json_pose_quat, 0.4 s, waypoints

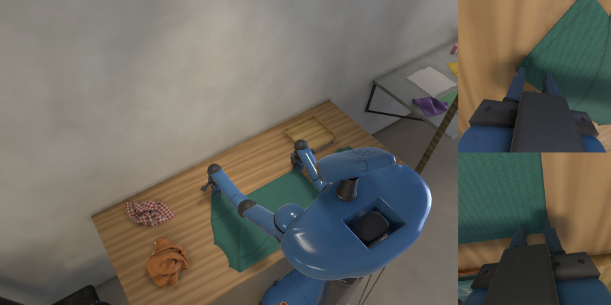R 572 -272 830, 0 0 -100, 100 0 0, 35. L 693 231 829, 0 0 -100, -100 0 0, 37. Base. Camera -469 795 2741, 56 -32 -77, -53 -85 -3
{"right": {"position": [0.572, -0.272, 0.830], "rotation": [0.000, 0.707, 0.708, -0.002], "gripper": 0.035}, "left": {"position": [0.693, 0.231, 0.829], "rotation": [0.001, -0.706, 0.708, 0.000], "gripper": 0.037}, "base": [0.000, 0.000, 0.000]}

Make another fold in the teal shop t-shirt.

{"right": {"position": [0.571, -0.275, 0.815], "rotation": [0.001, 0.707, 0.708, -0.002]}, "left": {"position": [0.696, 0.232, 0.814], "rotation": [0.001, -0.706, 0.708, -0.001]}}
